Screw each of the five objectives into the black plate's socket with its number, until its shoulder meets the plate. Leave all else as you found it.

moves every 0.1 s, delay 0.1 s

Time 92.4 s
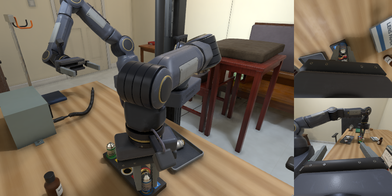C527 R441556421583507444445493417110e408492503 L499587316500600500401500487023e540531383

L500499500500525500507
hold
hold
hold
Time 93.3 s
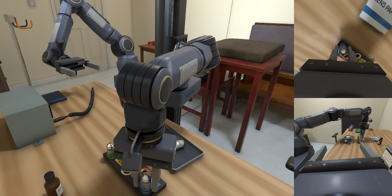C527 R441556421583507444445493417110e408492503 L498587316500600500403500525030e540531382

L500499501500440500500
L500499502500438500500
L500499501500438500500
L500498501499440500500
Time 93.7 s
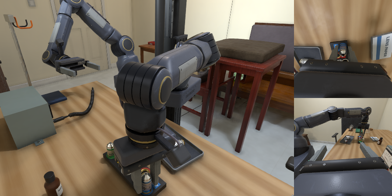C527 R441556421583507444445493417110e408492503 L499587316500600500419500442030e539529383

L500499501499439500500
L501499501500438500500
L500499501500438501500
L500499502500439501500
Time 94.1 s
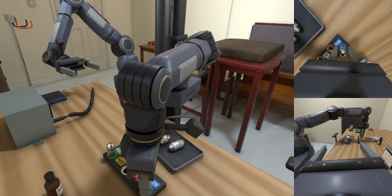C527 R441556421583507444445493417110e408492503 L499587316500600500494500400030e539529383

L501499501500438500500
L500499501500437500500
L500499501500439500500
L501499501500438500500
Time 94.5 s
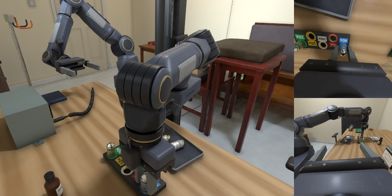C527 R441556421583507444445493417110e408492503 L498587316500600500575500433030e538528383

L500499501500439500500
L500499501500438500500
L500499502500438500500
L500499502500439500500
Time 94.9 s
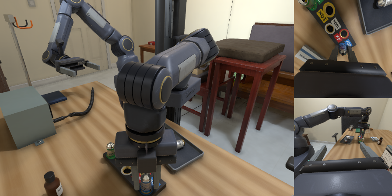C527 R441556421583507444445493417110e408492503 L499587316500600500599500517030e538527384

L500499501500439500500e495496502
L500498501500440500500
L501498501500439500500
L501499501500438500500
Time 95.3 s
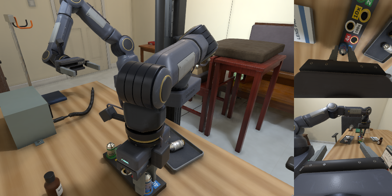C527 R441556421583507444445493417110e408492503 L498586316500600500549500587030e537525384

L500499501500439500500
L500499501500440500500
L500499501500439500500
L500499502500442500489
